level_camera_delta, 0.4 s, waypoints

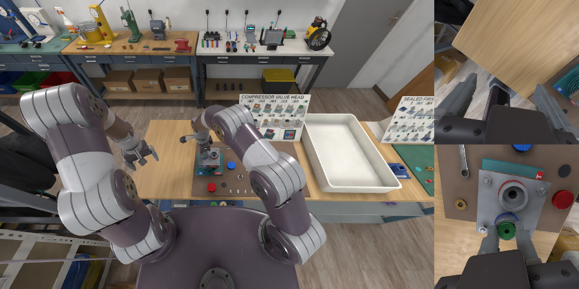R -69 713 445, 0 100 0, 33 0 -94, 29. L -329 645 350, 0 100 1, 87 0 49, 94. Base. Head 0 55. Camera 861, 0 82 57, 100 0 0

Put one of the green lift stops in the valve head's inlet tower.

R500499499500500500515 L500500500 B500500500 E500500
